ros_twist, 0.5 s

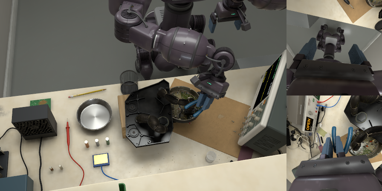R 827 -134 260, 48 -35 -80, -78 -60 -20, 12. L 539 16 333, -1 1 -100, 1 -100 -1, 94. Camera 1289 -452 1138, -51 11 -85, 17 99 3

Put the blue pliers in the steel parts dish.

right_twist: {linear: {x: -0.070, y: -0.227, z: -0.002}, angular: {x: -0.16, y: 0.07, z: 0.29}}
right_gripper: {position: 0.000}
left_twist: {linear: {x: 0.129, y: -0.006, z: 0.012}, angular: {x: 0.52, y: 0.64, z: 0.29}}
left_gripper: {position: 0.044}
